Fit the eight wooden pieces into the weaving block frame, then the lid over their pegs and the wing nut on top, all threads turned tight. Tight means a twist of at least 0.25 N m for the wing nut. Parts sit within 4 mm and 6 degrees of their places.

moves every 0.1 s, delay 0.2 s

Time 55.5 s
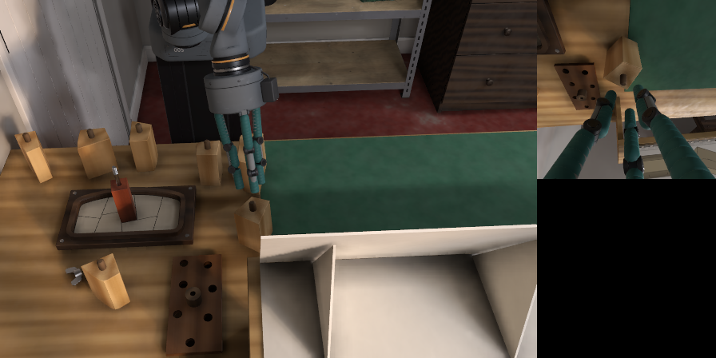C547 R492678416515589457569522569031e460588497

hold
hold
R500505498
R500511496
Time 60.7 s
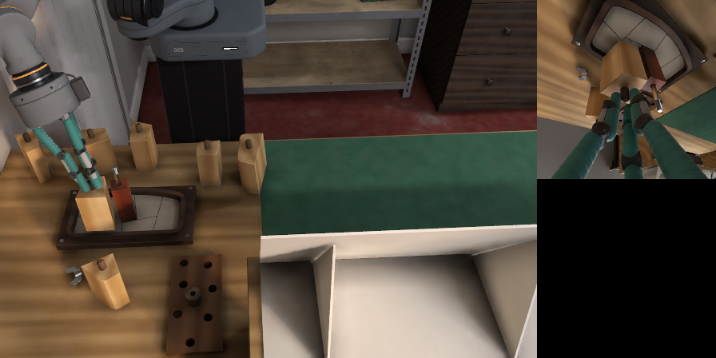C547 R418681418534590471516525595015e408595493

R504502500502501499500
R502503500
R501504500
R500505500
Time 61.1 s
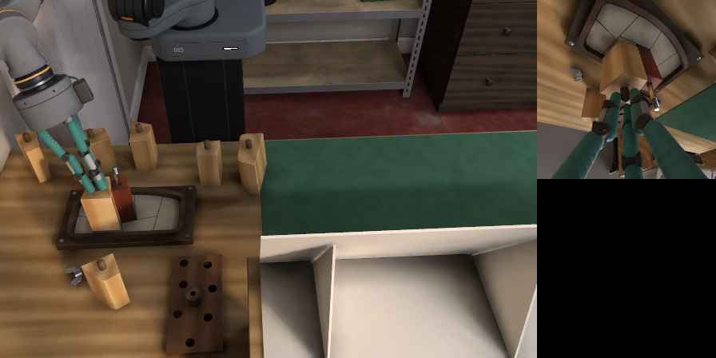C547 R420682418534590473517522596015e409596491

R500505500
R500505500
R500505500
R500504500
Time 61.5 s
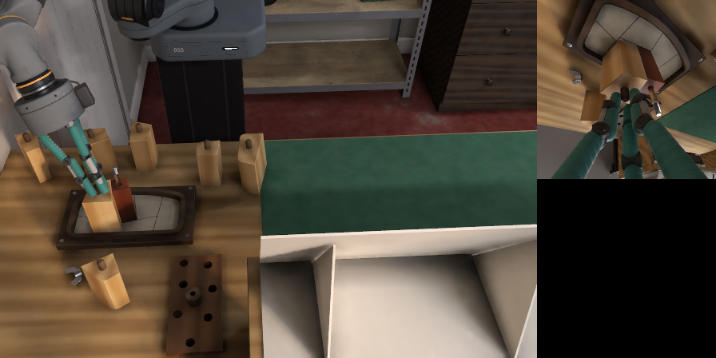C547 R420685418535590473517522596015e409596491

hold
R500500500
hold
hold
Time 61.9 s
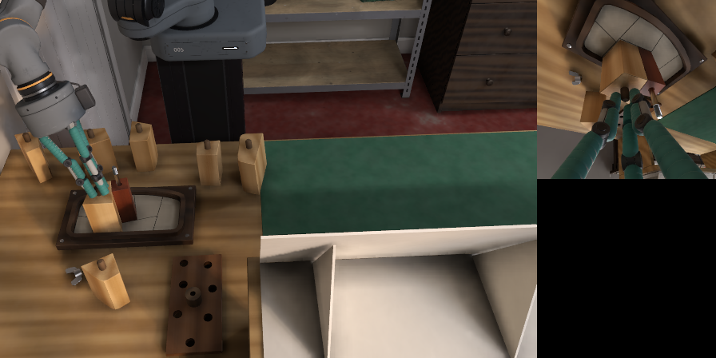C547 R420685418535590473517522596015e409597490

hold
hold
hold
R500500500500500500511
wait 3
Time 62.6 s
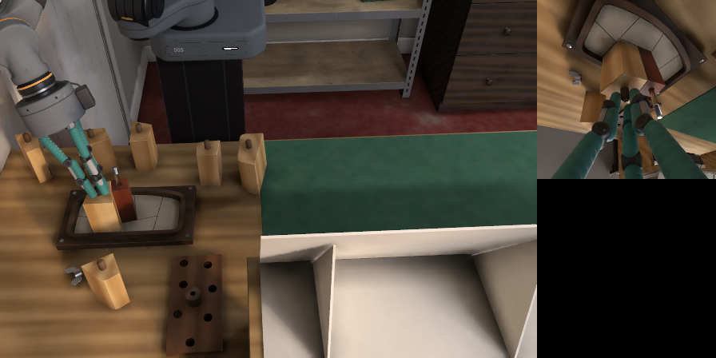C547 R420685418535590473517522596016e409597490

hold
R499496501
R499490502
R496485508500501500500
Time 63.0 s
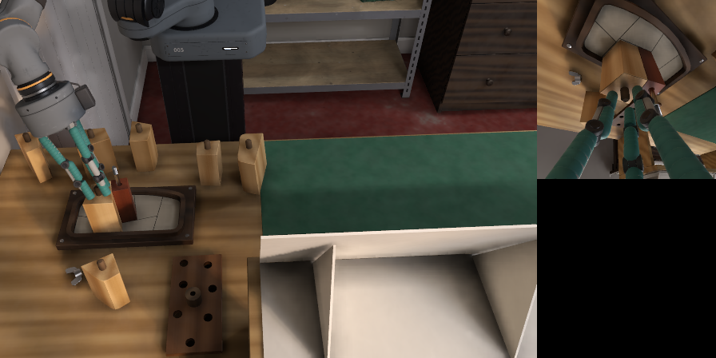C547 R420685418535590473517522596027e409597490

R492481516500503499500
R487484528500505499500
R483490541500507499500
R481494548500508499500
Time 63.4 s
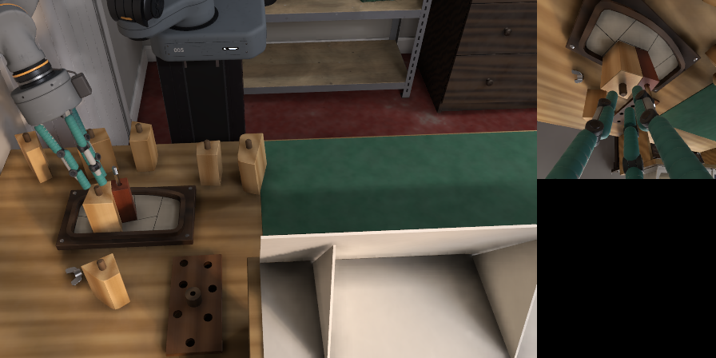C547 R418679421534590472519522596027e408594495

R480495551500508498503
R479496551501508498500
R479497551501509499500
R484501546501507499500
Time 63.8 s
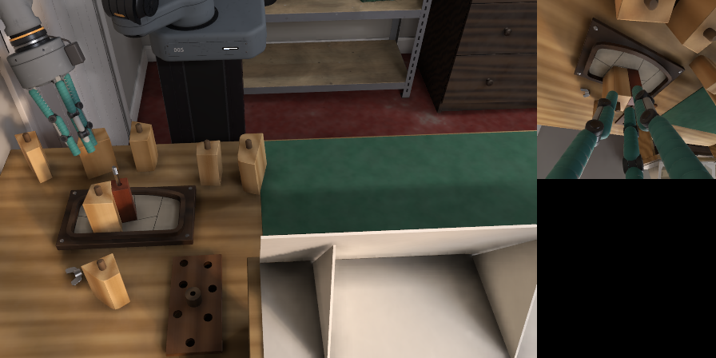C547 R410676440532589467531523592027e406586514

R491507539501504499500
R496510529
R500510520
R501507511
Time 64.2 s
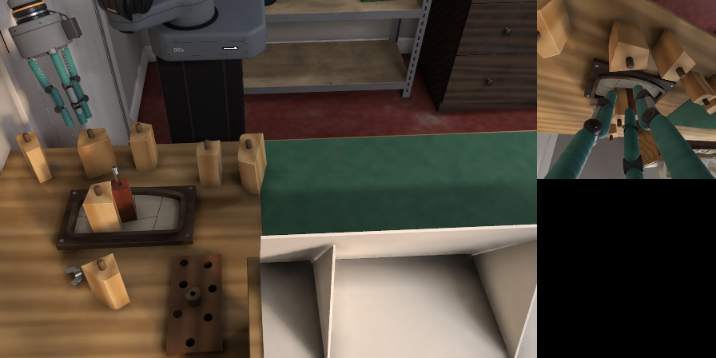C547 R402676460530588463541523588030e406582530

R500503504
R500501501
hold
hold
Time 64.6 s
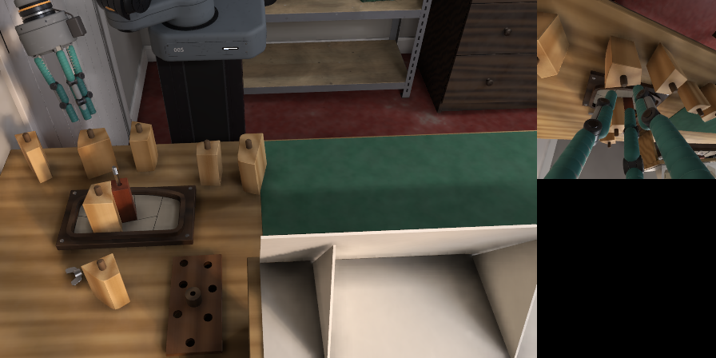C547 R402679465530588464541522588030e406582534

R501503499
R502509497
R503515495
R503519493
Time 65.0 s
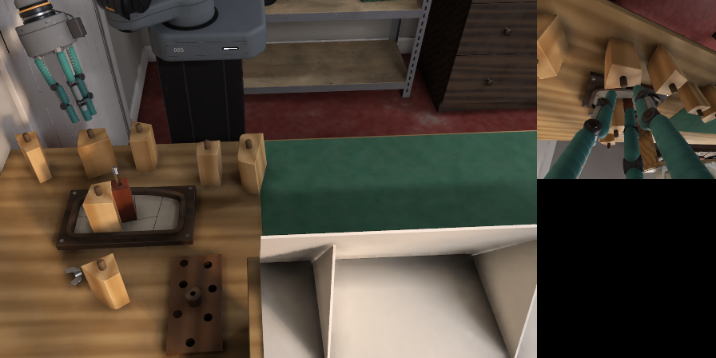C547 R403680465530588464541522589030e406582533

R503518494
R503514496500500500470
R502508498
R501504499
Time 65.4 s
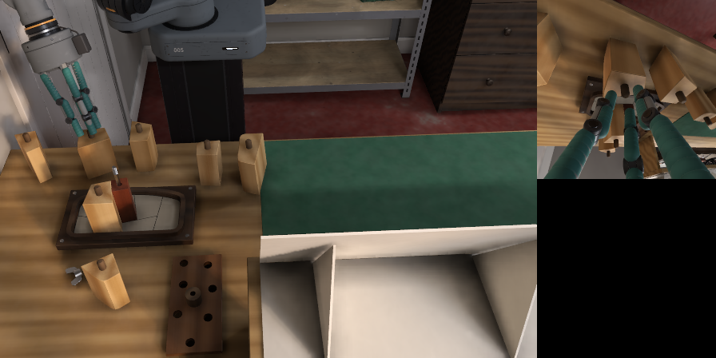C547 R404688463530588465541522589030e404583527

hold
hold
R500493500500501500500
R501485499500503500500
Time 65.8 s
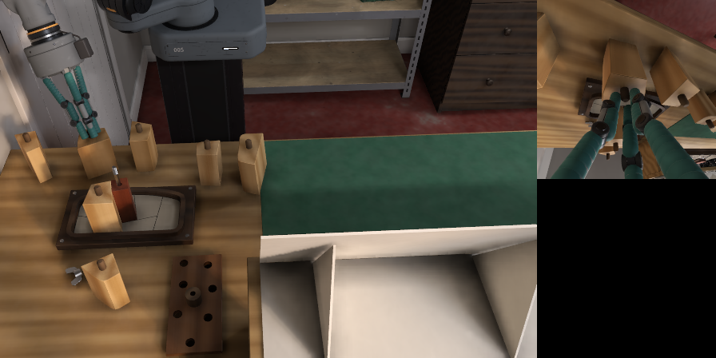C547 R404689462530588464541522589016e403584525

R503474497500510500500
R505465495500517500500
R508461492500523500500
R510461489500527500500
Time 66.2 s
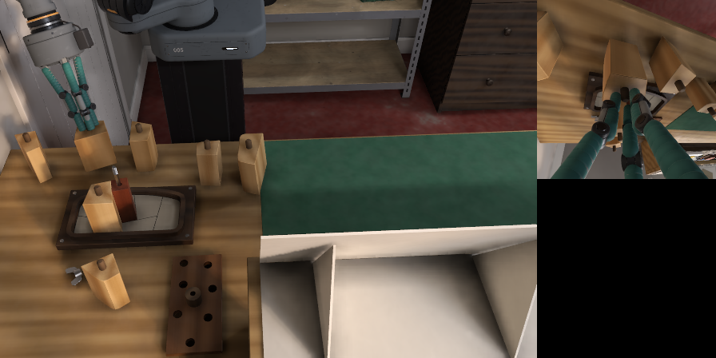C547 R405682461526589462550522584016e407582530

R514466487500529500500
R517472485499529500500
R519482483499526500500
R519489483500522499500e518501496
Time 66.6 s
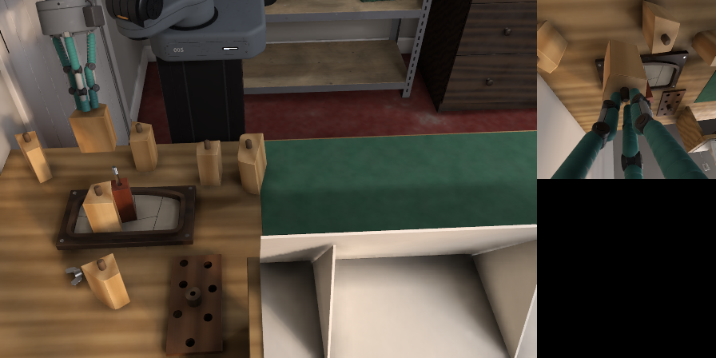C547 R410666457509589455579522558015e423582541

R521493482500522499500e512500493
R525495478499524499500e524499483
R531498475499528499500e537497472
R534500473499529500500e541497465
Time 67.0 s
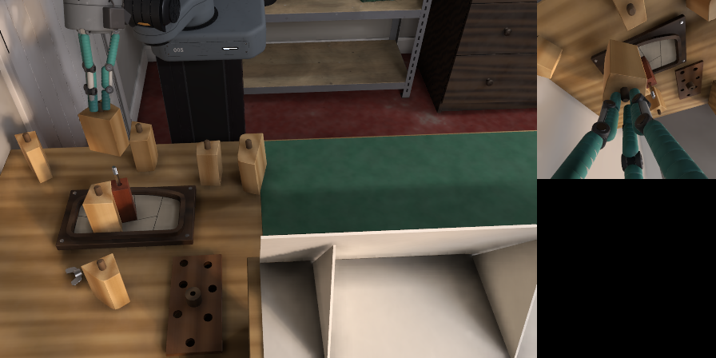C547 R418662450493589454594522527015e434582540

R532503474499529500500e539498461
R528508478499529500500e534501459
R524516481499530500500
R520526485499530500500
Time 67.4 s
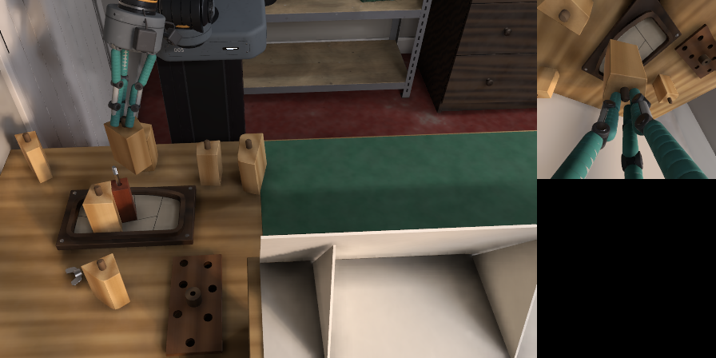C547 R432663440475589462597522486015e451581526

R515532488499527500500
R506532491499522500500
R498527494499515499500
R492519496499508499500
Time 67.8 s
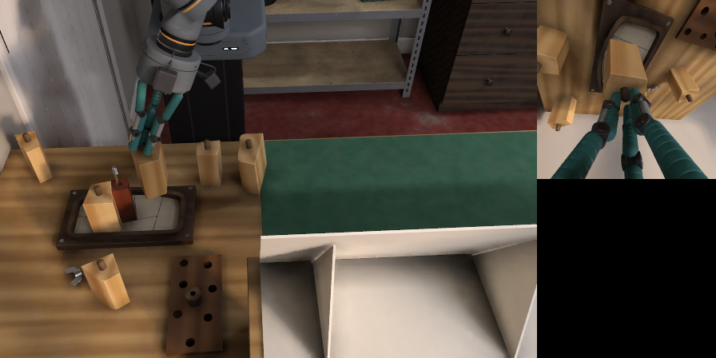C547 R440674433460588475583523448015e463585507

R490511498
hold
R498501501
hold
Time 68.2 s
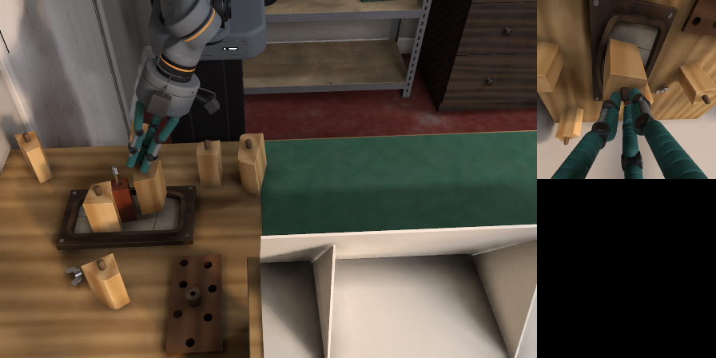C547 R437681431458588479577522439015e464588499

R500499500
hold
R498500500501500500500
R496501501502501500500
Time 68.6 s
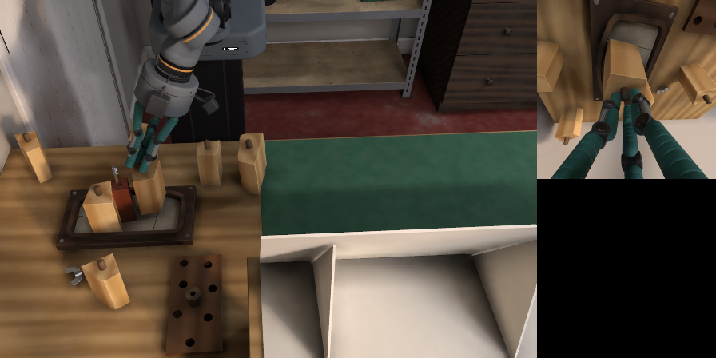C547 R437681431458588479577522440015e463588499

R495501501
R495501500501501500500
R495501500501501500500
R497503500501501500500
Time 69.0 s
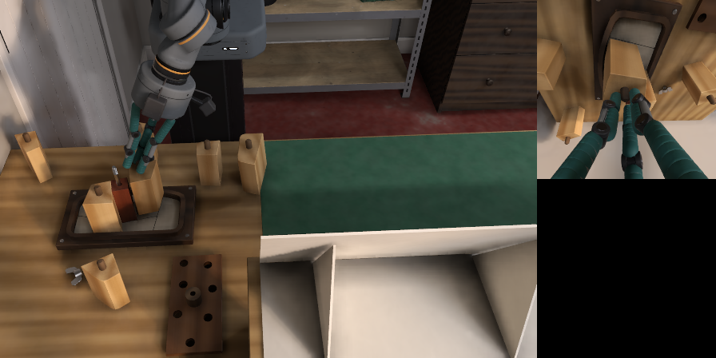C547 R435682432458589481576523439015e463589497

R499504500
R500505501
R500505501
R500505500
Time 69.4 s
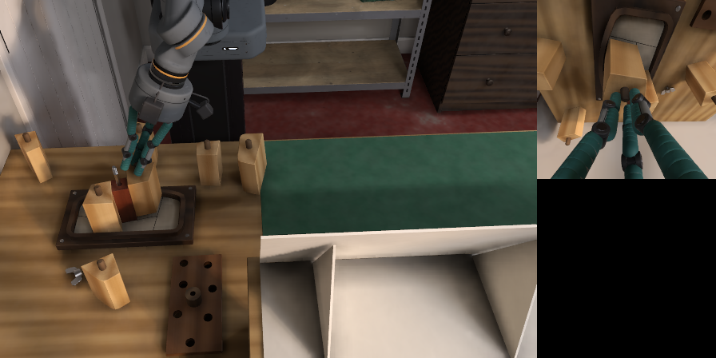C547 R434683431458589482575524439015e462589496

R500505500
R500504500
R500499500
hold
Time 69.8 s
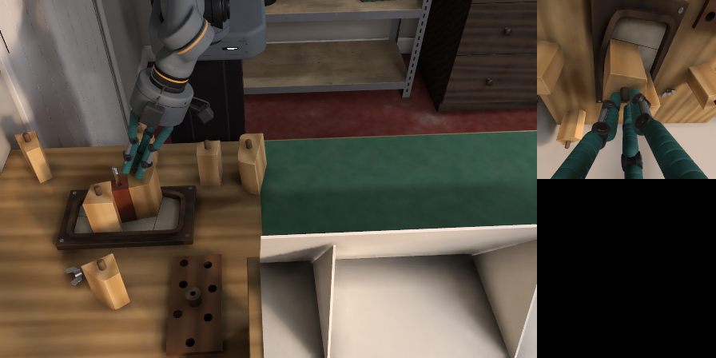C547 R434685432458589482575524439015e462590495

hold
hold
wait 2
R500500500500500500511
hold
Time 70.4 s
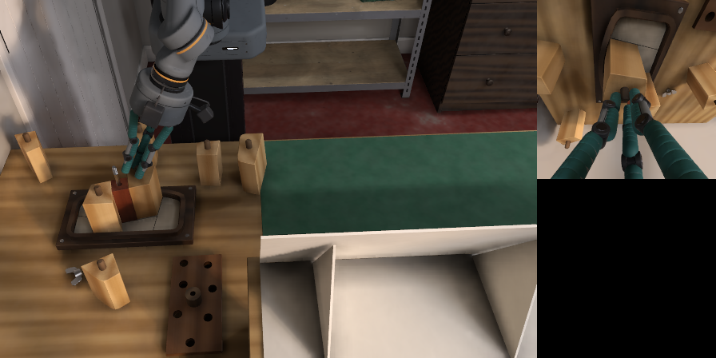C547 R434685432458589482575524439015e462590495

hold
hold
hold
R501496501
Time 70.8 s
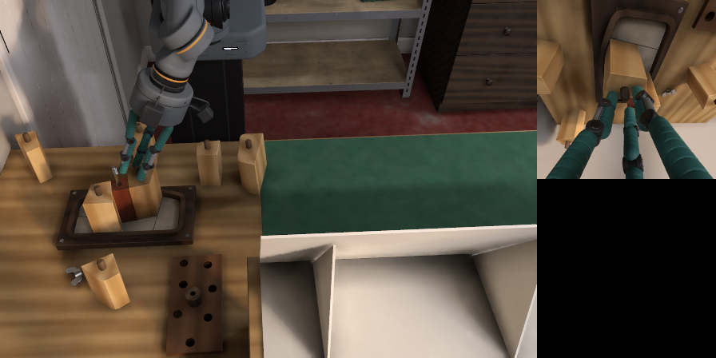C547 R434685432458589482575524439027e462590495

R501490502
R502484508500502500500
R501481517500504500500
R500483530500507500500
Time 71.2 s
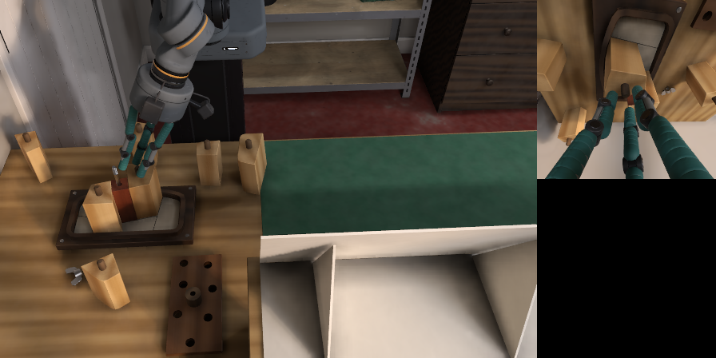C547 R435683432458589482575524439027e462589496

R498489543500510501503
R497493551499511501500
R496495553500512501500
R496500547500509500500
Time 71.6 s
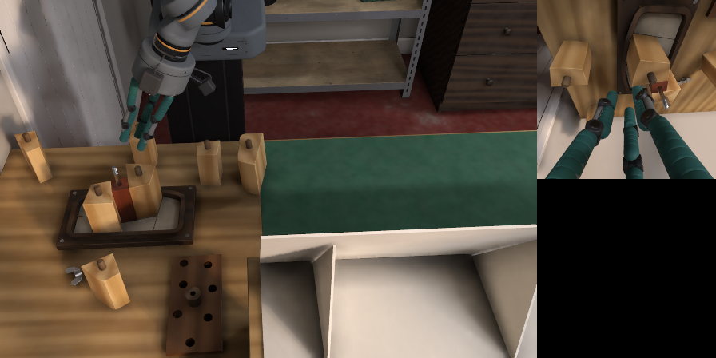C547 R434676447456589486568523430028e463585507

R495507537501505500500
R496511528501503500500
R497509519
R498505510
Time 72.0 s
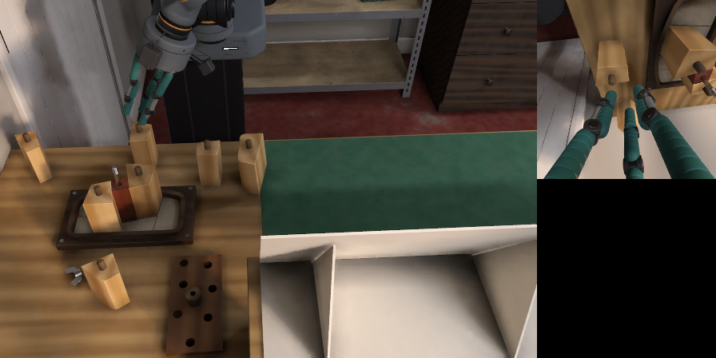C547 R431677465454588490560522423030e463582522

R499502504
hold
hold
R498506499
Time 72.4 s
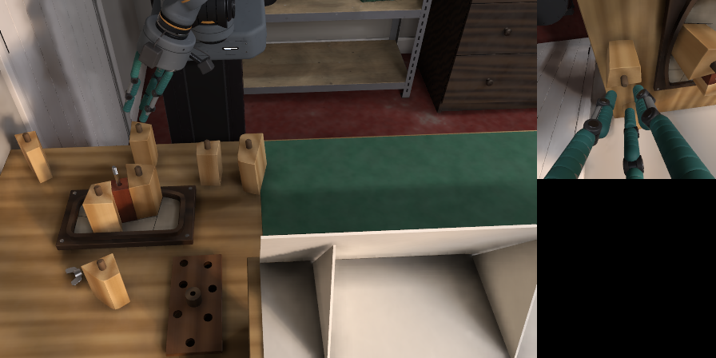C547 R430679469454588491559522423030e463581525

R496512499
R494517499
R493519499
R494516499500500500500
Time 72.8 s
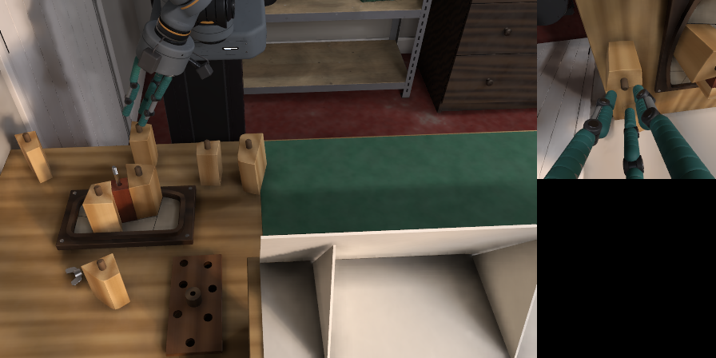C547 R429683469454588491559523423030e463582522

R496512499500500500470
R498507500
hold
hold
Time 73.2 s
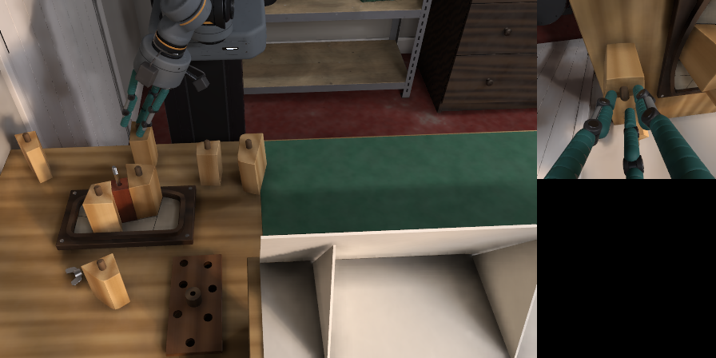C547 R427689468454588491559523423028e462582516

hold
hold
R500500500
hold
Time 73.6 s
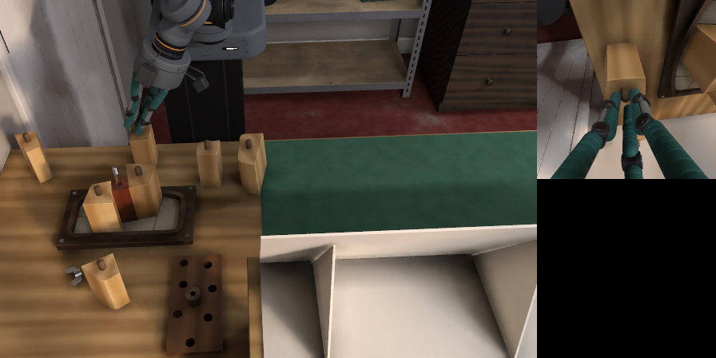C547 R427690468454588491559523423016e462583516

hold
R500494499500499500500
R499488498500497500500
R496484494500490500500
R493483490500482500500
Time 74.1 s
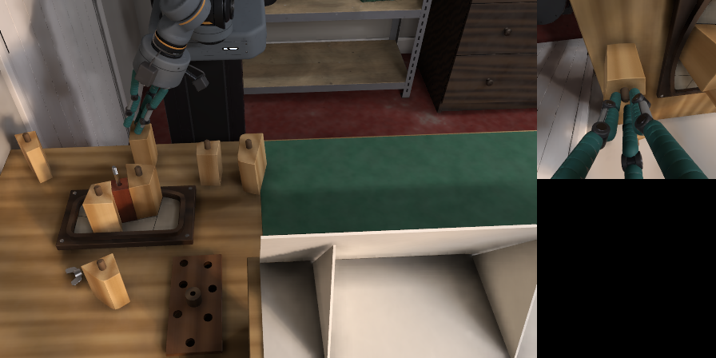C547 R427688468454589491560523423015e462582517

R490486486500475500500
R489489484500472500500
R488492483500471501500
R488494482500470501500
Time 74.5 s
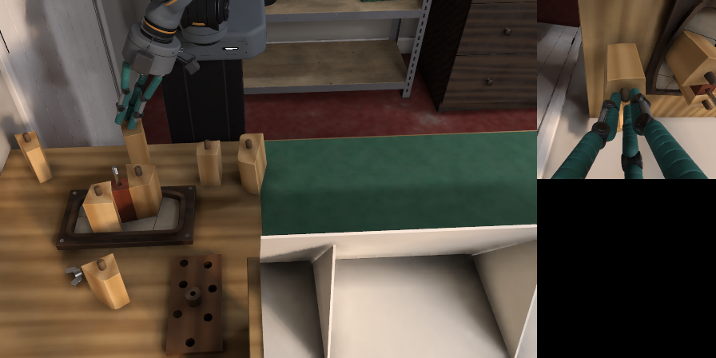C547 R424682463459589478580523444015e459581525

R488495482500470500500
R488497482500470500500
R488498482500470500500
R488499482500470500500
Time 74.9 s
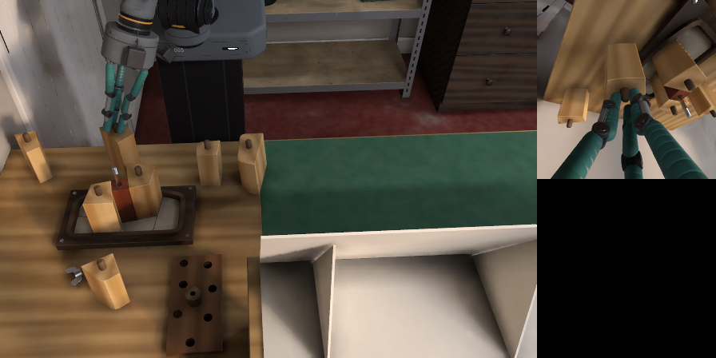C547 R419680455472588463596523484015e451581530

R488499482500470499500
R488499483500470499500
R488498483500470499500
R490497483499470499500
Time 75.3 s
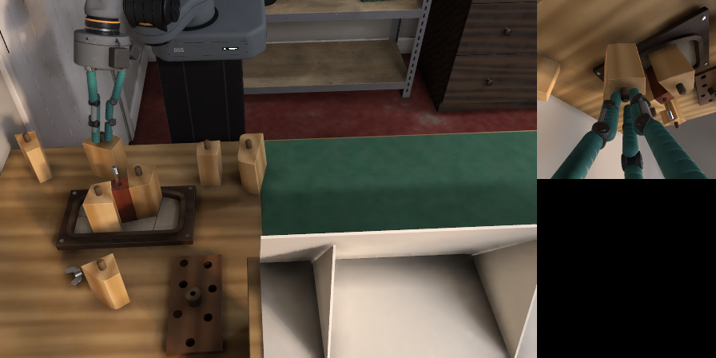C547 R414679447490589455594524526015e431581530

R495497484499472499500
R499499484499476499500
R508503483499484500500
R516507484499491500500
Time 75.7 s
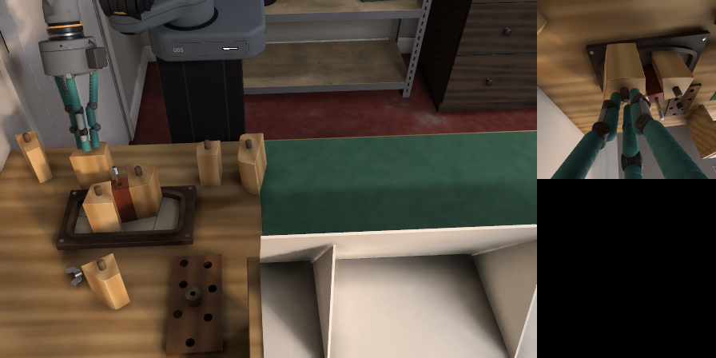C547 R411678440510589455575523562015e412583524

R519507487500496500500
R515505491
R508502495
hold
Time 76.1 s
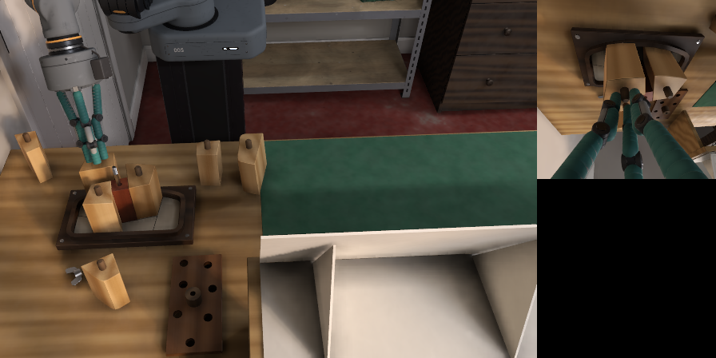C547 R417681434516589456566523571015e410585517

hold
R500500501
hold
R502500499
R503500498
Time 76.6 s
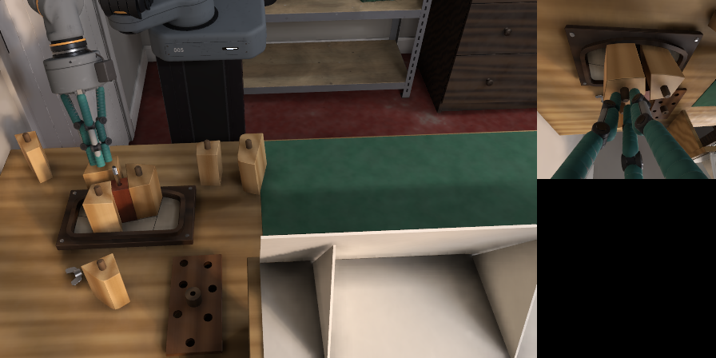C547 R418681433516588456567523571015e411586516

R504500498
R505500498
R505500498500499499500
R505501498
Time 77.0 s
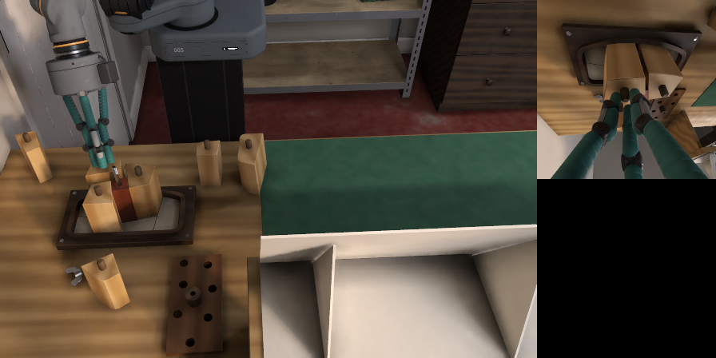C547 R420682433516589456567523571015e411586515

R503502498
R502503499
R501504500
R500505500
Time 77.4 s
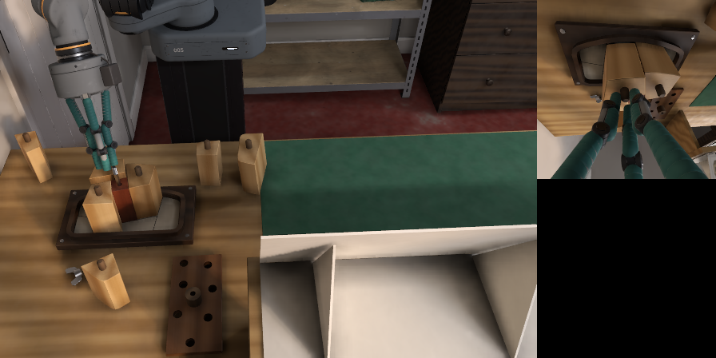C547 R421683432517588457566522572015e412586514

R500505500
R500505500
R500504501
R500503501
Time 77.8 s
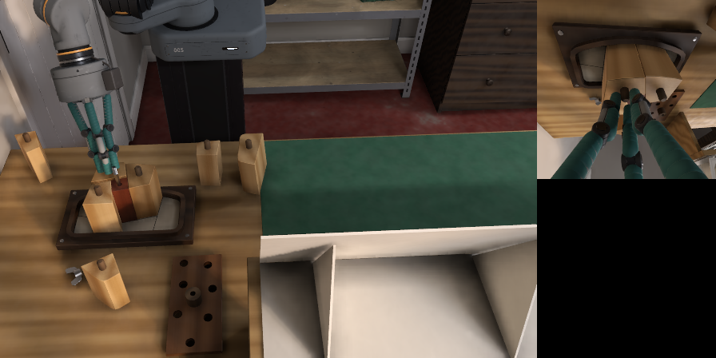C547 R421685432517588457566522572015e412587513

R500502501
hold
hold
R500500500500500500500
hold
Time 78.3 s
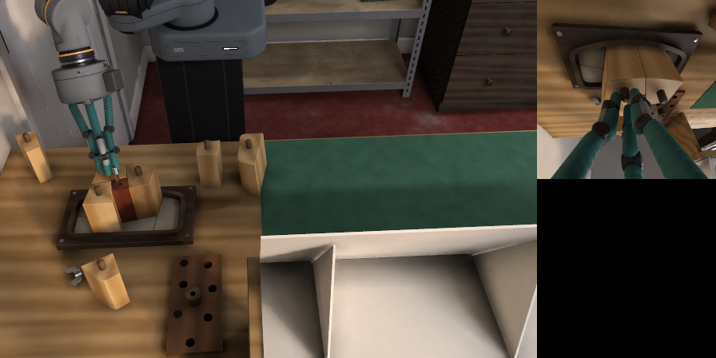C547 R421685432517588456566523571015e412587512

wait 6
R500500500500500500511
hold
hold
hold
R500499500
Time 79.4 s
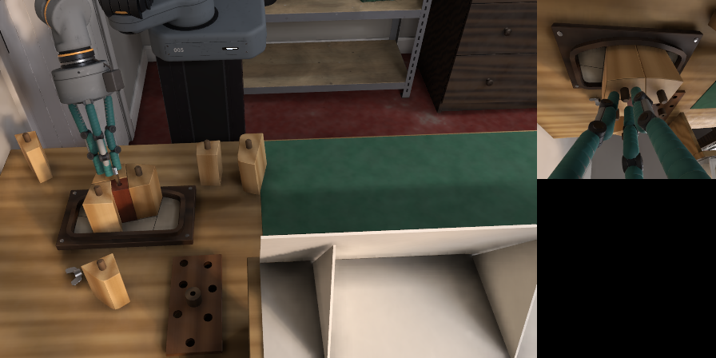C547 R421685432517588456566523571025e412587512

R500495501
R499489501
R499480497500499500500
R500473490499498500500
